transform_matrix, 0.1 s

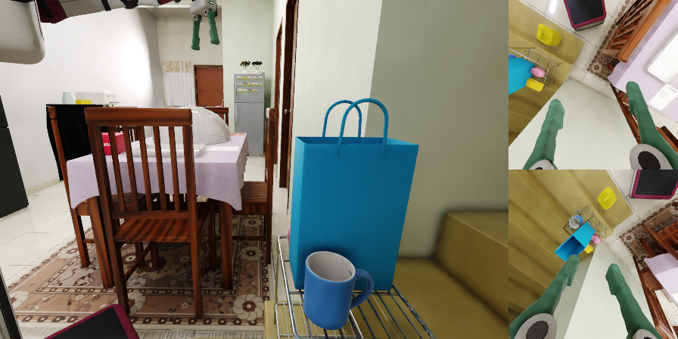R 308 -384 905, 19 -18 -96, 22 97 -14, 45. L 527 -42 862, 0 0 -100, 0 100 0, 100. Camera 51 -762 663, 68 69 -26, 71 -70 1
right matrix: -0.957 0.218 0.189 0.308 0.184 0.966 -0.183 -0.384 -0.223 -0.140 -0.965 0.905; gripper: 0.045
left matrix: -1.000 -0.001 -0.002 0.527 -0.001 1.000 0.001 -0.042 0.002 0.001 -1.000 0.862; gripper: 0.100

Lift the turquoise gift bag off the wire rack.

right matrix: -0.901 0.356 0.250 0.335 0.295 0.922 -0.249 -0.407 -0.319 -0.150 -0.936 0.894; gripper: 0.030
